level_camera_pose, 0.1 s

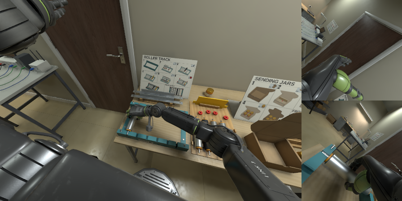R -112 577 358, -27 94 22, -93 -32 19, 40, tips 15 19 124, 24 74 126, 6 74 125, -10 43 56, -22 41 51. L -197 4 376, 47 -3 88, 88 2 -47, 96, tips 15 12 123, 21 -106 124, 4 -106 125, -13 -107 122, -28 -104 102. Base. Head 20 48. Camera 625, 0 75 66, 100 0 0
R472644340473594522407468519040t500500500i500500500m500500500r500500500l500500500 L451501344547497588588502453096t500500500i500500500m500500500r500500500l500500500 B500500500 E500500

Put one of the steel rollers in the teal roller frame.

R472644340473594522407469519050t500495500i500506500m500505500r500499504l500497504
